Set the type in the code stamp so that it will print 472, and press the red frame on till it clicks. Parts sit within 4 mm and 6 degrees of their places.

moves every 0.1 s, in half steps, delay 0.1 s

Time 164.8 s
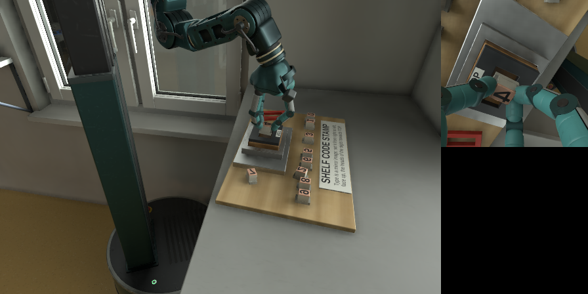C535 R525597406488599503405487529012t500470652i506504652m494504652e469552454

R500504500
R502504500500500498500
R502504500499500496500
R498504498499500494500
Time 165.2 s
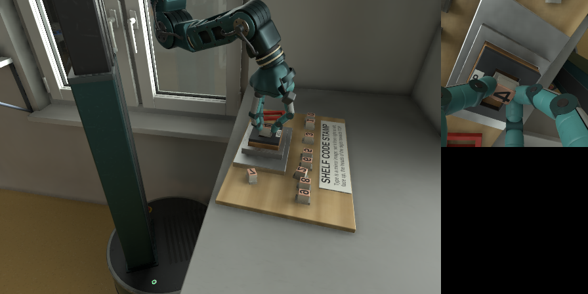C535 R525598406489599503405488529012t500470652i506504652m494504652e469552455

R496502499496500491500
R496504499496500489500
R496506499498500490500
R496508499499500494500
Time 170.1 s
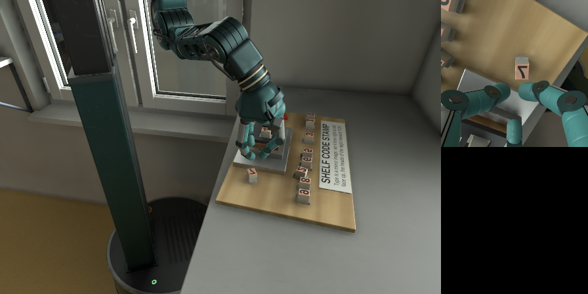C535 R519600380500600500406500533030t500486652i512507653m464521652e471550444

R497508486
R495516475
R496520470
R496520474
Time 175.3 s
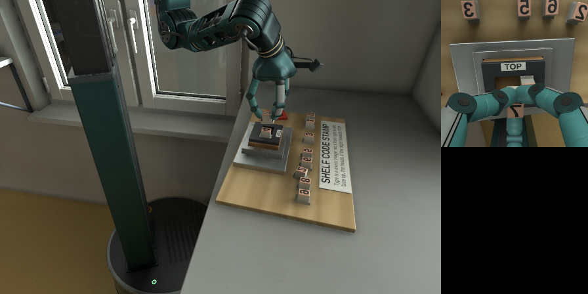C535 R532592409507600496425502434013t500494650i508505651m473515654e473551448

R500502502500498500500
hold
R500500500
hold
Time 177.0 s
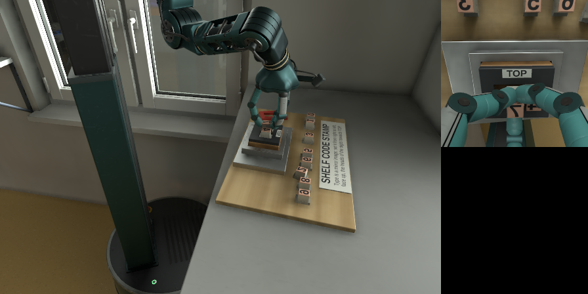C535 R532598409500600498427499431013t500494650i508505651m473515654e475550446

R500502498502498508500
R502502498502500510500
R503504497502500510500
R502508498502500510500
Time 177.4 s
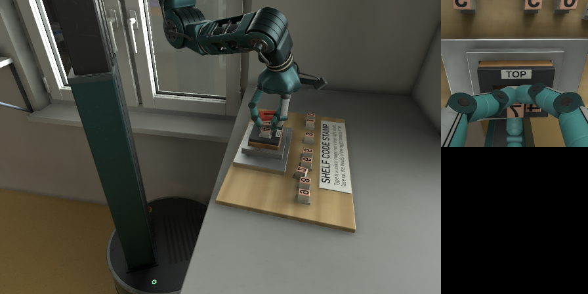C535 R532599409493600499428495431013t500494650i508505651m473515654e478549444

R502508498502500508500
R502508498
hold
hold
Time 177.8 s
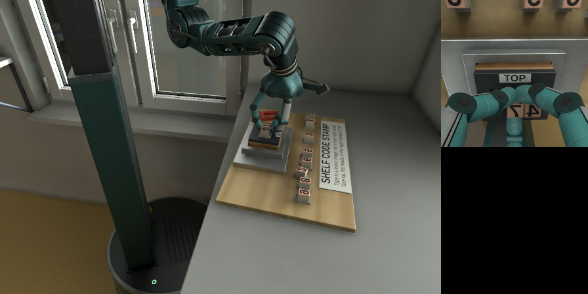C535 R532601408490599500428493431013t500495650i508505651m473515654e480549443

hold
Rt500490500i504502501m487507500
Rt500487499m486508500
Rt500489497m486508499
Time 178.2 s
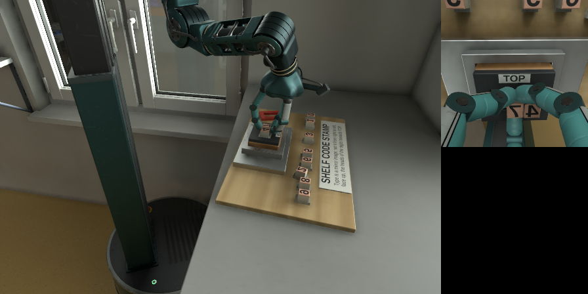C535 R532601408490599500428493431018t500491650i509505651m470517654e480549443

Rt500494500m491505499
Rt500501503m499500499
Rt500503504m503498499
hold
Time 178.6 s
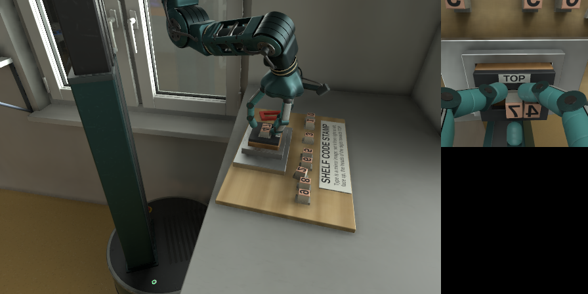C535 R532601408490599500428493431033t500484652i512507652m461523653e480549443

hold
hold
hold
R500494500
R502486500
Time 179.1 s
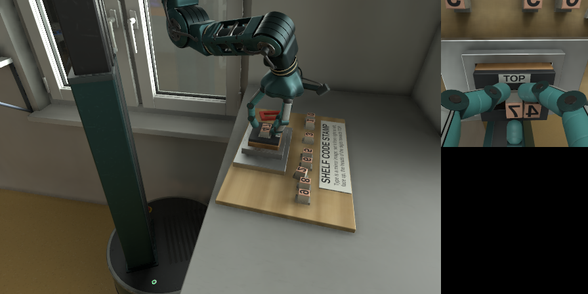C535 R532601408490599500428493431030t500486652i512507652m463521653e480549443

R502478500
R502472500
R505474493502510500500
R507482484502520500500
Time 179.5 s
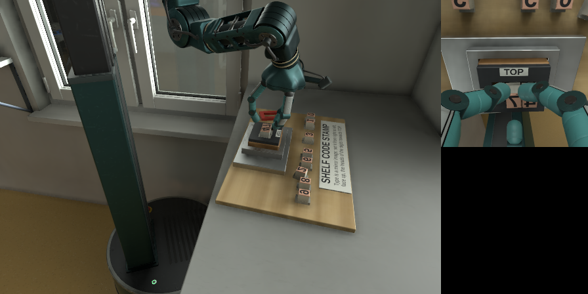C535 R533595408490600501426493433030t500486652i512507652m463521653e480548442

R507488476500528498500
R508490472500534498500
R510492471499538496500
R510498471499536496500
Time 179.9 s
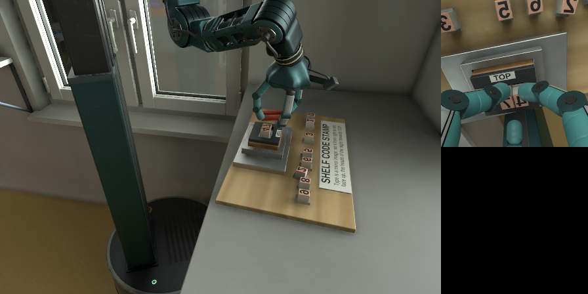C535 R535593402492600503412495453030t500486652i512507652m463521653e481547440

R508500472498536498500
R508500472498536498500
R510502471500536498500
R508502472500536498500
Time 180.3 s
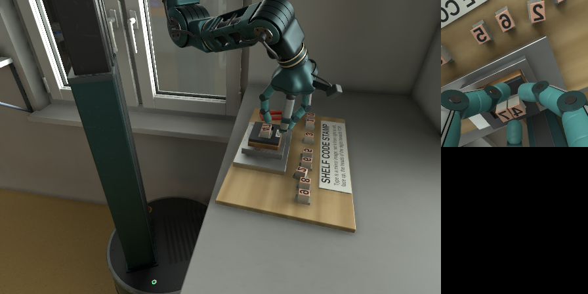C535 R537593396494600504403496478030t500486652i512507652m463521653e481547439

R509502474497536497500
R509502474497536497500
R509504474498538498500
R509508474498538498500
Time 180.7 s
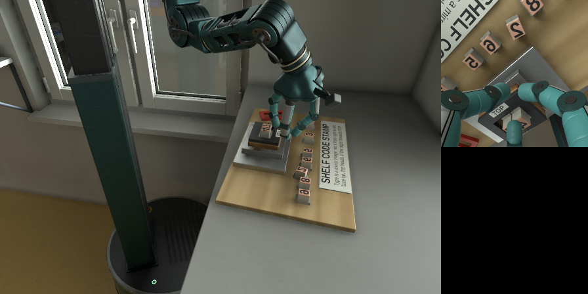C535 R539593391497600504400497501030t500486652i512507652m463521653e481547438

R509512474496536499500
R511516473496536499500
R509522476496536499500
R508526478496534499500
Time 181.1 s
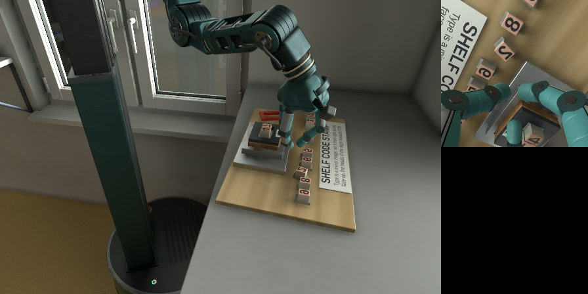C535 R541597385499600503404498529030t500486652i512507652m463521653e482547438

R506528482496530499500
R505526485496526499500
R504522489498520498500
R503516493498514498500
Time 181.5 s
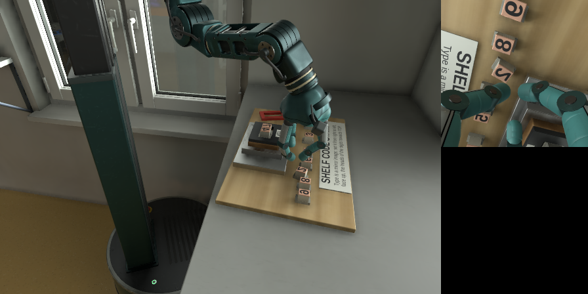C535 R542603381500600501413500550030t500486652i512507652m463521653e482546438

R502510498498508500500
R500504500500504500500
hold
hold
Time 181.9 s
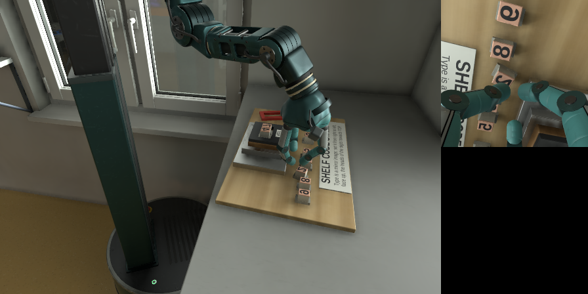C535 R542604380500600500415500553030t500486652i512507652m463521653e483546438

Rt500483500m513493501
Rm510494503
Rt500482500m510494502
Rt500483500m512493500
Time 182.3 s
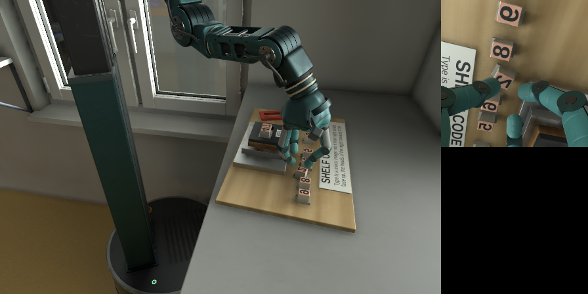C535 R542604380500600500415500553033t500472652i512507652m471517655e483546438

Rt500488500m514492498
Rm513492497
hold
hold
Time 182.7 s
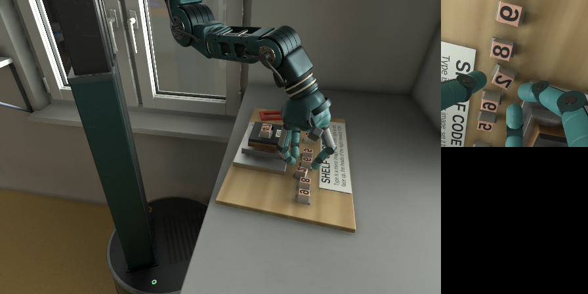C535 R542604380500600500415500553032t500458652i512507652m485509653e483546438

hold
R500508500
R498516500
R498522500
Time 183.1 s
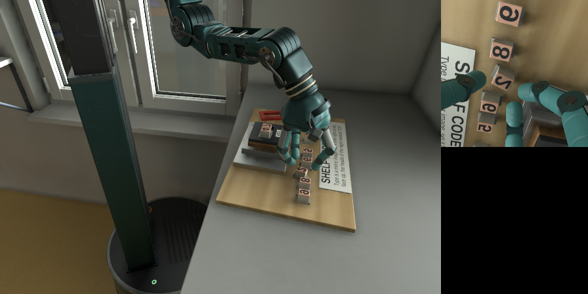C535 R542605380500600500415500553030t500458652i512507652m487507652e483546438

R500522500
R500520500
R500516500
R500512502
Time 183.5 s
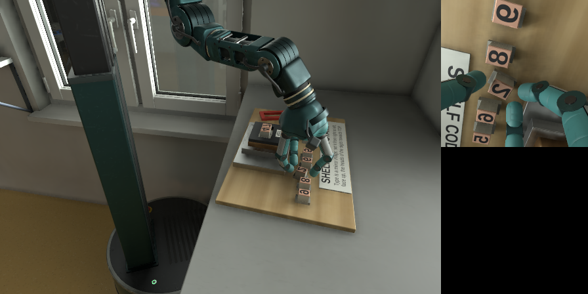C535 R542610380500600500415500553030t500458652i512507652m487507652e483546438

hold
R500502500
hold
hold
hold
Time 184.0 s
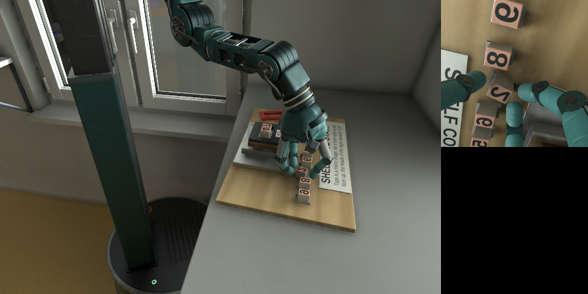C535 R542611380500600500415500553030t500458652i512507652m487507652e483546438

Rt500515500i492496498m509495498
hold
Ri493496498
Rt500507499i495497498m504497498
Rt500510498i493496496m507496496
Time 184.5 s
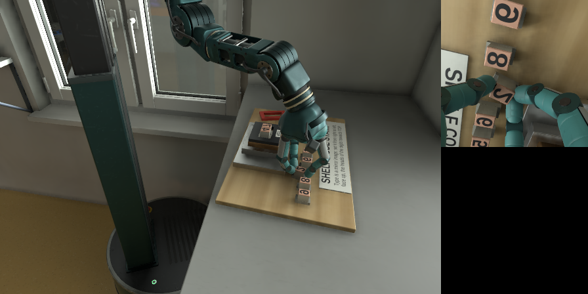C535 R542611380500600500415500553016t500468653i507504652m493504652e483546438

Rt500513497i490494494m510494493
Rt500516496i488493492m513493491
Rt500518494i485492490m515491489
Rt500520492i484491488m517490488
